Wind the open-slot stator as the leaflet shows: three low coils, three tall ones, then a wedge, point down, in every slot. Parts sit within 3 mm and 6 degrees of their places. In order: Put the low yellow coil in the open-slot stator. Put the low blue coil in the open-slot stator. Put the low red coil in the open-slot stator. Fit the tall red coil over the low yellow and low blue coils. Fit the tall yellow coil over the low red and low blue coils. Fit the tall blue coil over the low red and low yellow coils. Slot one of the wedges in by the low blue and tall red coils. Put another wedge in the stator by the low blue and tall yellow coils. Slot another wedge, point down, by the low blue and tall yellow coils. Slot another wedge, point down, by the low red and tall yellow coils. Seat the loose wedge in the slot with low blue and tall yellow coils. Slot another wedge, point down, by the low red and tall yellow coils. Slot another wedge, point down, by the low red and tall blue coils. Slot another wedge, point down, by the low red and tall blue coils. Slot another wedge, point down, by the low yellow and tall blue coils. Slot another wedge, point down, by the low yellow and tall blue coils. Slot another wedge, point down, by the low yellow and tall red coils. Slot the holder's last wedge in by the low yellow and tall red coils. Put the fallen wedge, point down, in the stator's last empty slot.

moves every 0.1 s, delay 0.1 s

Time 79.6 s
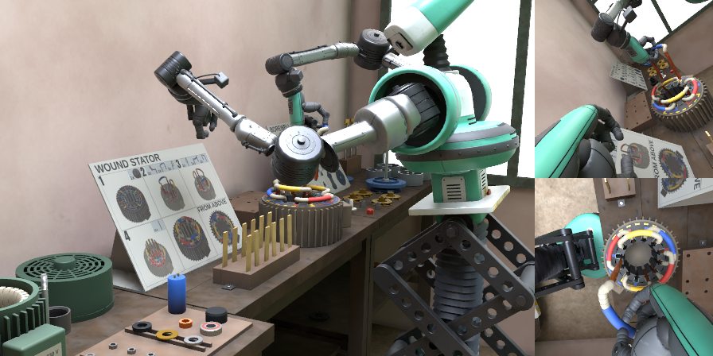C511 R541555701588542523460591488000t518535606i519556609m507545562r490543556l478542551e575500742 L466551638508596528471529409013t518473606i517433608m506457574r490460566l478461560e516554572

R500512499t501517490i504481486
hold
hold
hold
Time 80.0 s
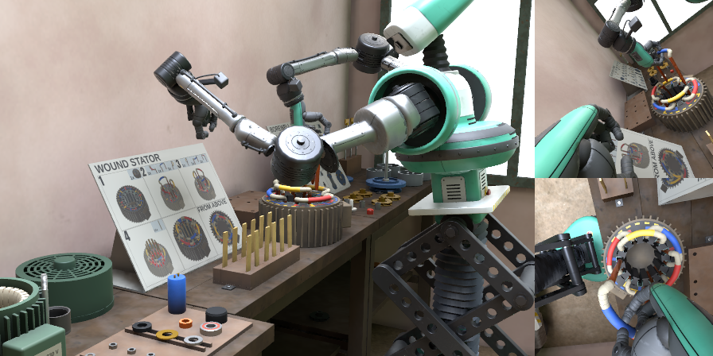C511 R542561700589541519460591489000t518535606i519556609m507545562r490543556l478542551e575502743 L466551638508596528472529409013t518473606i517433608m506457574r490460566l478461560e516554572

R501501500500500500500
R501503500500500499500
R502505499501500498500
R502505499
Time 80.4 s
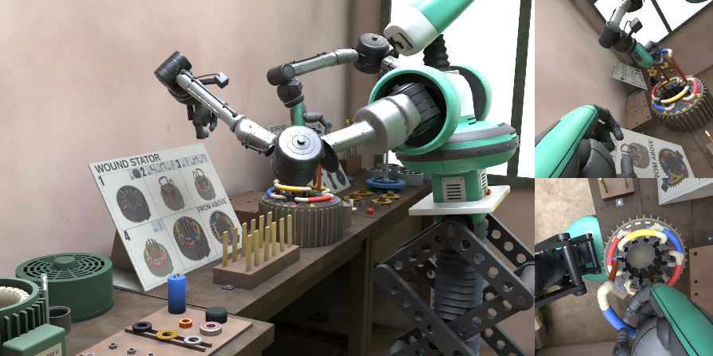C511 R542562700589541519460591489000t517535606i519556609m507545562r490543556l478542551e575503744 L466551638508596528471529409013t518473606i517433608m506457574r490460566l478461560e516554572

R502505499501501499500
R501505500
R501505500
R501505500
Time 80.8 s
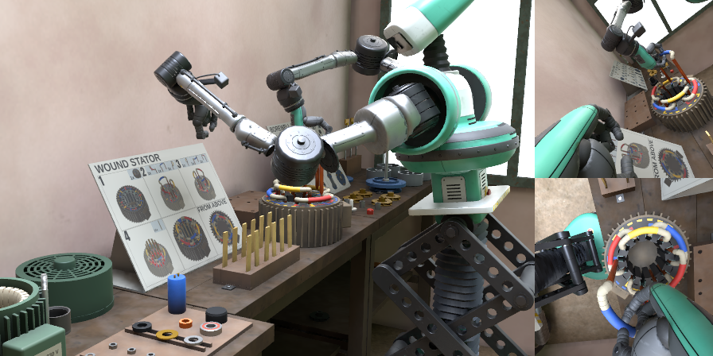C511 R543564700590539519462592491000t517535606i519556609m507545562r490543556l478542551e574504743 L466551638508596528472529409013t518473606i517433608m506457574r490460566l478461560e516554572

R501505500
R500505500
R500505500
R500505500e498499497
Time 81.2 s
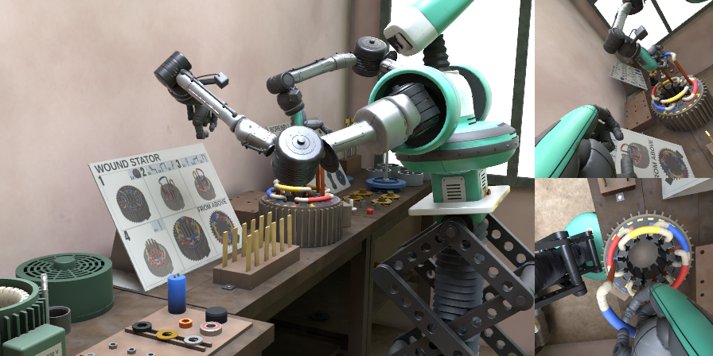C511 R543566700590539519462592491000t517535606i519556609m507545562r490543556l478542551e573505744 L466551638508596528472529409013t518473606i517433608m506457574r490460566l478461560e516554572

R500506499
R500505499
R500499500
hold
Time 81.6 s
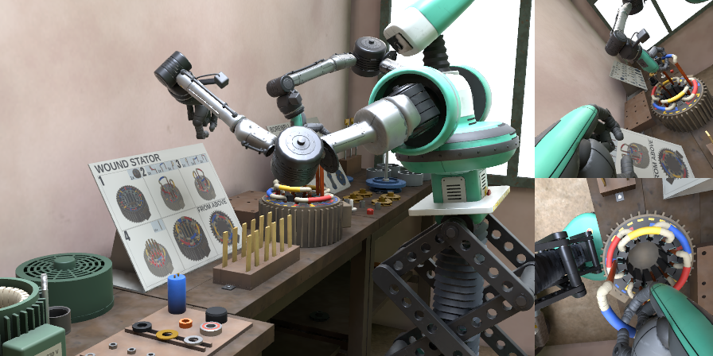C511 R543568699590539519462592491000t517535606i519556609m507545562r490543556l478542551e573505743 L466551638508596528471529409013t518473606i517433608m506457574r490460566l478461560e516554572

hold
hold
hold
hold
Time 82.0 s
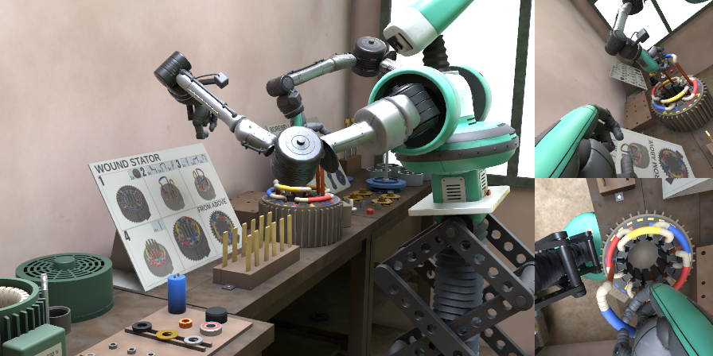C511 R543568700590539519462592491000t517535606i519556609m507545562r490543556l478542551e573505743 L466551638508596528471529409013t518473606i517433608m506457574r490460566l478461560e516554572

R501496500
R500493500
R500492499
R500495499
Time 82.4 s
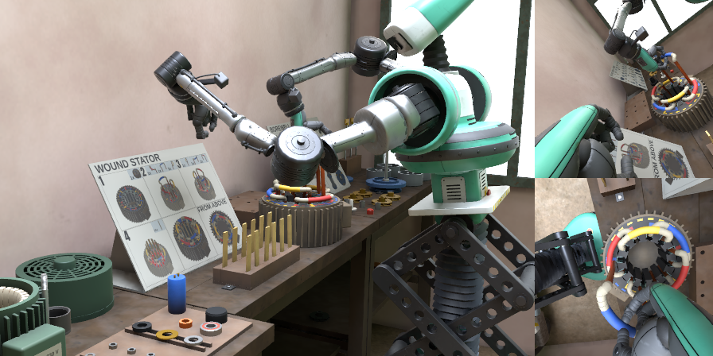C511 R543566700590539519462592491000t517535606i519556609m507545562r490543556l478542551e573505743 L466551638508596528471529409013t518473606i517433608m506457574r490460566l478461560e516554572

Rt502516491i504482485
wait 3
R501499500
hold
R501499501
hold
